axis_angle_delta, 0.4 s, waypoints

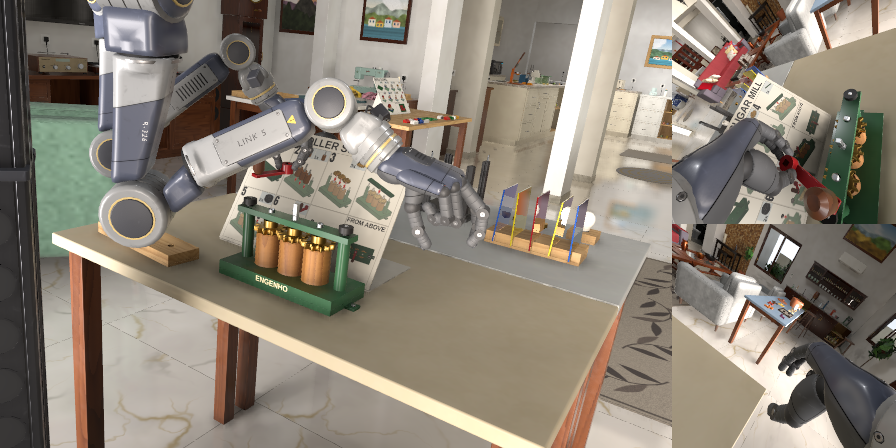R 461 -379 242, 31 -14 -94, 66 -68 32, 50, tips 15 14 125, 24 79 125, 6 79 125, -10 40 66, -22 39 60. L 396 108 234, 0 1 -100, -98 18 1, 16, tips 15 -30 124, 24 -60 125, 6 -62 125, -10 -43 56, -22 -41 51. Base. Camera 3 -998 479, 40 87 -30, 91 -39 10

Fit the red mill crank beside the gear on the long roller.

right position: 0.0 -0.1 0.0; rotation: 0.12 0.78 0.62 0.9; gripper: 5.0; thumb: 0.0 0.0 0.0; index: 0.0 0.0 0.0; ring: 0.0 0.0 0.0; little: 0.0 0.0 0.0
left position: -0.1 -7.1 -0.7; rotation: 0.01 -0.03 1.00 14.2; gripper: 0.2; thumb: 0.2 -2.4 -0.8; index: -0.1 1.1 -0.4; middle: 0.0 1.3 -0.5; ring: 0.0 0.0 0.0; little: 0.0 0.0 0.0
